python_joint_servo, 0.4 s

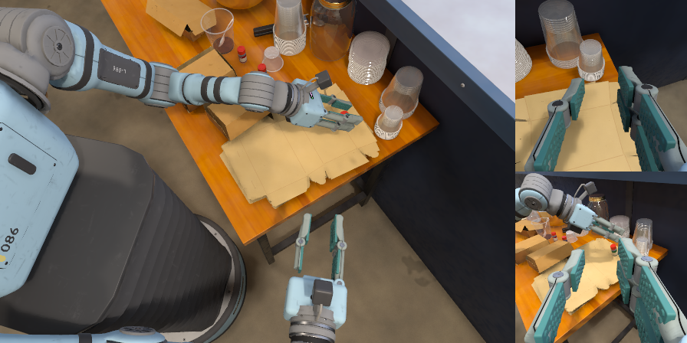R joints 46 -11 51 -109 90 -78, 483 101 261, -9 98 -20, 99 7 -8, 36. L joints 5 26 108 1 -66 -144, 492 391 152, 73 31 -60, 43 -90 6, 36. Torso joints 368. Camera 476 -54 860, -18 35 -92, 96 24 -10
right.servo_j([0.798, -0.191, 0.891, -1.910, 1.568, -1.355])
right.gripper.move(0.036)
left.servo_j([0.091, 0.453, 1.890, 0.014, -1.146, -2.509])
left.gripper.move(0.036)
torso.move(0.368)

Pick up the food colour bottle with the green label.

left.servo_j([-0.036, 0.395, 1.758, -0.336, -0.892, -2.274])
